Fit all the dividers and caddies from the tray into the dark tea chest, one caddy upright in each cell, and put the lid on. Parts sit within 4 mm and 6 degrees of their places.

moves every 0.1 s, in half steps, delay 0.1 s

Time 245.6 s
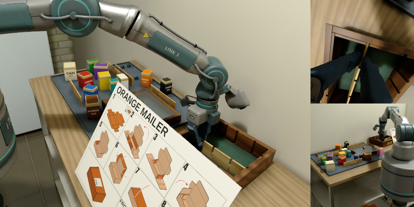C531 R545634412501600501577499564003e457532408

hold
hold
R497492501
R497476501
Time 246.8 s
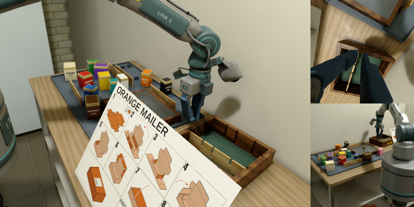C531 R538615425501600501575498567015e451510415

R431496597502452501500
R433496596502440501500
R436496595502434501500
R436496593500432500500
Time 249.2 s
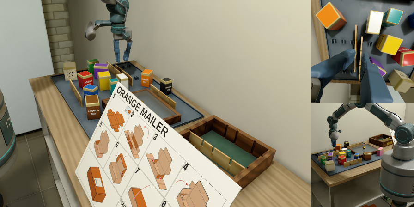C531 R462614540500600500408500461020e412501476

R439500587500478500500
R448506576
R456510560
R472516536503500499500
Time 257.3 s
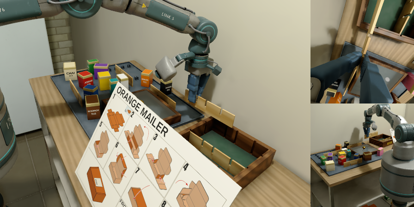C531 R542616452501600500423501436003e453526429

B500495500
B502483500
B504467500
B505453500
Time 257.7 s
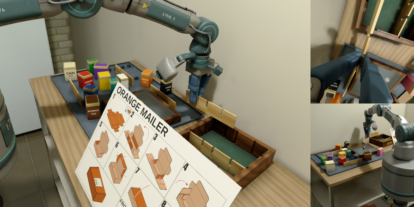C531 R544615449501600500423501436003e454526427

B505445500
B505445500
B505452500
B503465500
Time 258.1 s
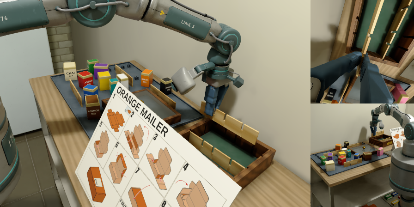C531 R556616429500600501423501436003e465526409

B502482500
hold
hold
hold
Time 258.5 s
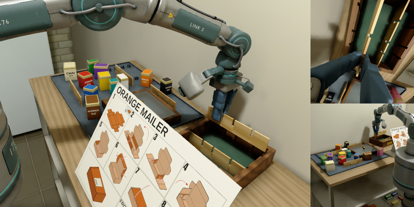C531 R559615424501600500423501436003e470525401

hold
hold
hold
hold
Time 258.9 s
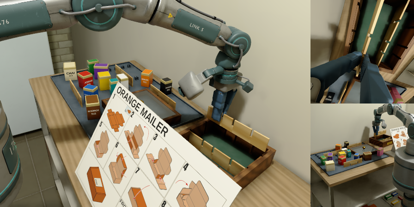C531 R559616424501600500423501436003e470526401

R496502500
R496506500
R494510500498500499500
R493510501
R495510502498502499500
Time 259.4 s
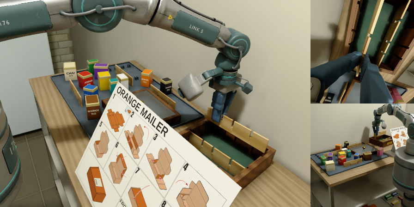C531 R559617424501600500423500436003e470527401

R495508502497502501500
R496506500
R496504500
R496504498
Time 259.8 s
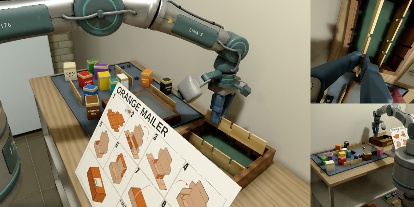C531 R559620425500600499423499437003e470529402

R496504498
R496506500
R496506500
hold
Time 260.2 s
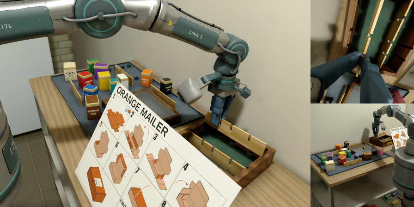C531 R559621424500600499423499437003e470530402

hold
hold
hold
R496514500
R496532500
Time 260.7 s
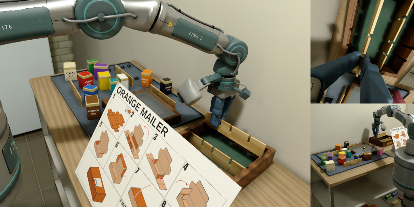C531 R559622424500600499423499437003e470531402

R496546500
R496546500
R496536500
R496524500
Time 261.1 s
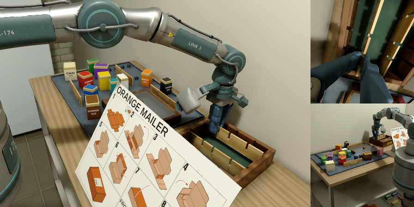C531 R559632424500600499423499437003e471539402

R496510500
hold
hold
R496498500500500500510
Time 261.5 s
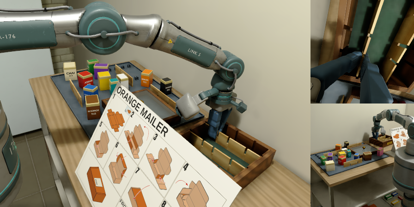C531 R559634424500600499423499437003e472540402

R496498500501500498507
R496498500
hold
R496486500
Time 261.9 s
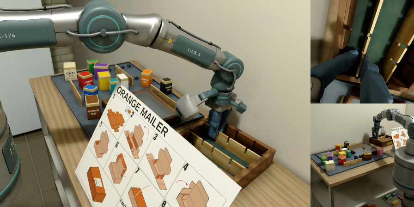C531 R559634424500600499423500437013e471539402

R494470498
R494446498
R494424498
R482420517499500502503
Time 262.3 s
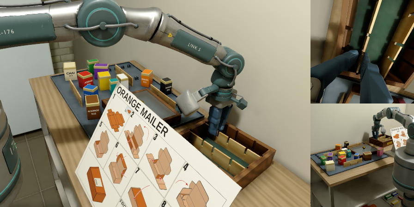C531 R559629424501600499423500437013e471534402

R464432546
R446456575497502503500
R437476587497504503500
R435490590496506505500
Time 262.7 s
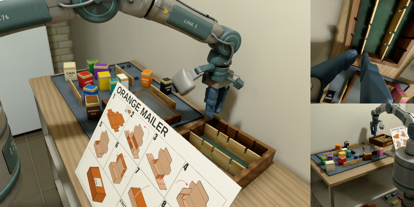C531 R553616433500600499422499437016e467521406

R435494590497506507500
R435496592496506509500
R433496591496506509500
R434496590495508507500
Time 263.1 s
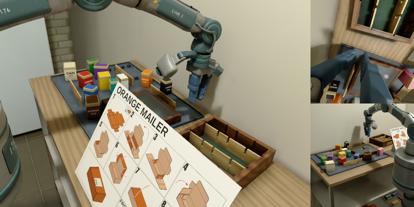C531 R541615452495600496420494441016e462519417

R434496590495508507500
R437498587497506507500
R438500583498504506500
R447502573498502504500
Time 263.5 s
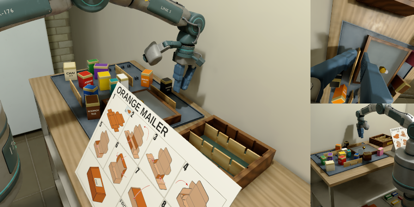C531 R528615471490599493417487445016e457522428

R454508561
R468514541
R479516524
R490514509
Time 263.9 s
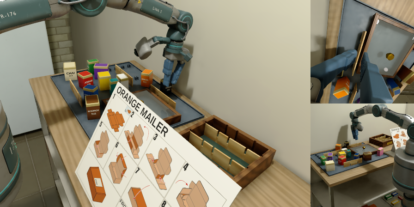C531 R519617485488599491417485446016e453528436

R495506502
hold
hold
hold
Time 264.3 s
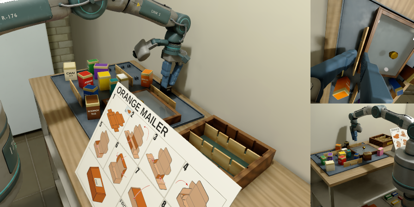C531 R518619486488599492417485446016e453528436

hold
R498496495
R499496493
R501496492
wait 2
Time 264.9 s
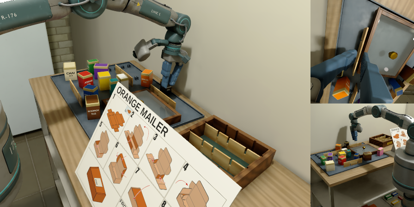C531 R518619486488599492417485446016e453528436

hold
R490510494
R484524491
R486538492
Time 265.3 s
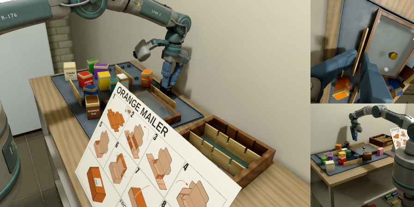C531 R518620485488599492417486446016e453528436

R493544495
R498542495
R497532497
R497520497
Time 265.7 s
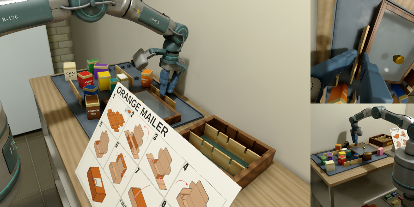C531 R517629485488599492417485446016e453531437

R499514497
R503508499
R506504502
R507502503
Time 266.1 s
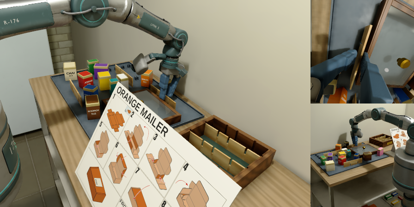C531 R517632485488599492417485446016e454534437

R506502502
hold
hold
hold
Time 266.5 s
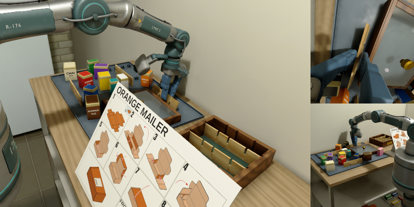C531 R518633486488599492417485446016e454539437

R497496497500500500484
hold
hold
hold
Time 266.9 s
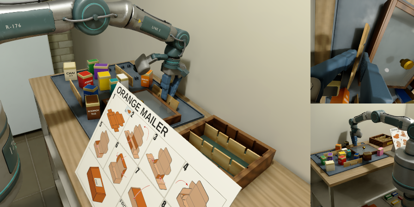C531 R518633486488599492417485446016e454539437

hold
hold
hold
hold
R497482497
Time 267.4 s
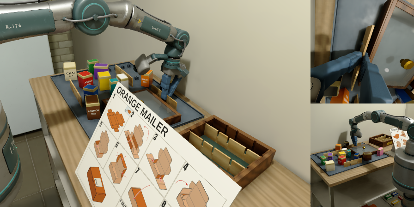C531 R518633486488599492417485446003e454539437

R497462497
R497440497
R498424495
R501408487
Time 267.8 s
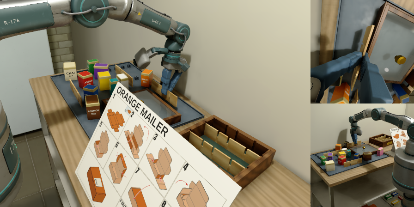C531 R518625486488599492417485446003e454534437

R503402476500504500500
R508426454502522501500
R514460434501540503500
R515488431501556503500
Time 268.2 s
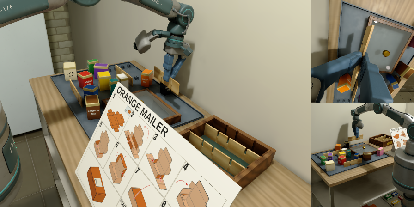C531 R520609480487599494412486455003e453519433

R512496444501564503500
R509498456499566502500
R509496463499568502500
R510496465502568501500
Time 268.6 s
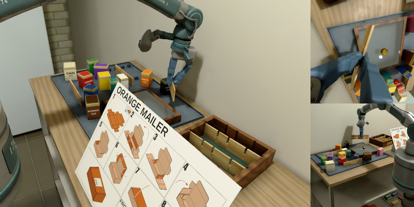C531 R522609469484599501401484498003e456512425

R510498465502566501500
R510498465501566503500
R511498468501566503500
R511498468501568503500
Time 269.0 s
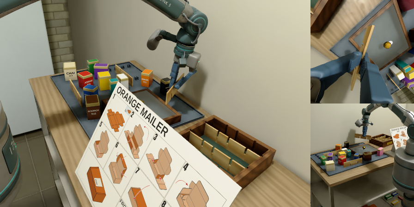C531 R525609462485598509412482544003e457507418

R512496466499568502500
R512498466498566504500
R514498467498566504500
R515498467499568502500
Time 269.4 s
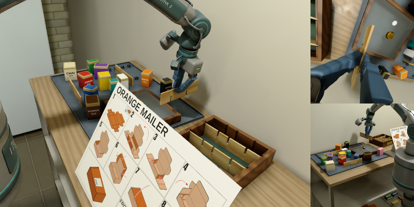C531 R527609456488598516443480580003e457503413

R515496467499568502500
R515496469498566504500
R515498467498566504500
R515500467498568504500
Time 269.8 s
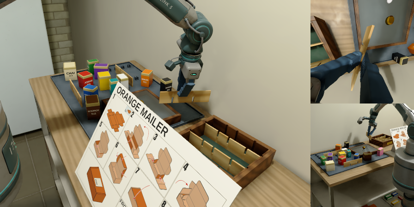C531 R531609449494598519488480597003e458499408

R517498468498568504500
R517496468498566504500
R519496469498566504500
R519498469496568505500
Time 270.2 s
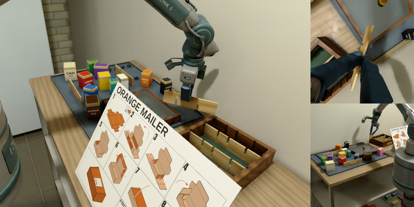C531 R535609442500598521536481591003e458497404

R519500469496568505500
R519498469496566505500
R517498468498566506500
R519496469498568506500
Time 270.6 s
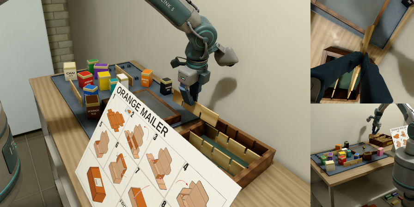C531 R539609436505598517575485564003e458497401

R519498469496568505500
R521498470495568507500
R520500471495566507500
R520498471495566507500
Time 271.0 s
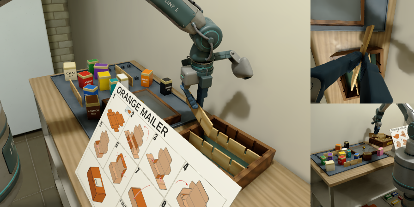C531 R544610429507599513597490521003e459498400

R518498471495566507500
R521498470495568507500
R523498470495568507500
R524498469495568507500
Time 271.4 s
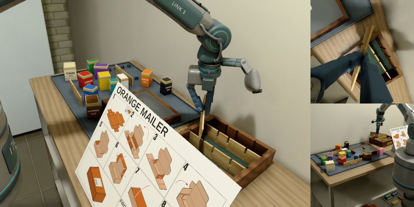C531 R548610423506600507596495474003e462502398

R527498466495566507500
R536498459495564507500
R544502451495558507500
R544514449496540505500
